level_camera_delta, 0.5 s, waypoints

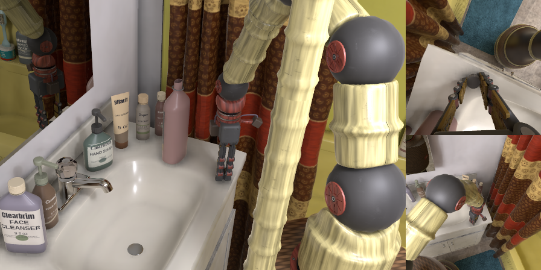R 122 878 1127, 0 100 0, 14 0 -99, 33. Camera 901, 4 56 83, 100 -8 0

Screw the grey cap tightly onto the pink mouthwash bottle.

R500500500500500500487
